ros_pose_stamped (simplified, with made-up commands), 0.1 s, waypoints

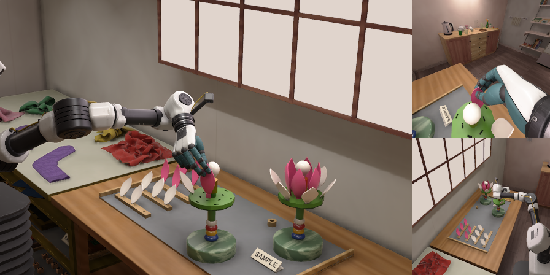R 385 -739 288, 16 -56 -81, -90 -41 11, 0, tips 15 39 124, 24 53 125, 6 53 126, -10 41 61, -22 40 55. Base. Camera -716 -1785 915, 68 65 -33, 69 -72 1
pose: {position: {x: 0.3854, y: -0.7393, z: 0.2878}, orientation: {x: 0.809, y: -0.500, z: 0.227, w: 0.207}}
gripper: {position: 0.0000}
thumb: {thumb_x: 0.0147, thumb_y: 0.0392, thumb_z: 0.1244}
index: {index_x: 0.0240, index_y: 0.0532, index_z: 0.1254}
middle: {middle_x: 0.0060, middle_y: 0.0530, middle_z: 0.1255}
ring: {ring_x: -0.0103, ring_y: 0.0410, ring_z: 0.0606}
little: {little_x: -0.0217, little_y: 0.0405, little_z: 0.0549}
base: {forward: 0.0000, left: 0.0000, turn_left: 0.000}

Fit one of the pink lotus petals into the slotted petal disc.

pose: {position: {x: 0.3850, y: -0.7396, z: 0.2827}, orientation: {x: 0.809, y: -0.501, z: 0.223, w: 0.213}}
thumb: {thumb_x: 0.0151, thumb_y: 0.0439, thumb_z: 0.1227}
index: {index_x: 0.0242, index_y: 0.0510, index_z: 0.1251}
middle: {middle_x: 0.0067, middle_y: 0.0509, middle_z: 0.1249}
ring: {ring_x: -0.0104, ring_y: 0.0412, ring_z: 0.0604}
little: {little_x: -0.0214, little_y: 0.0404, little_z: 0.0547}
base: {forward: -0.0001, left: -0.0005, turn_left: 0.000}
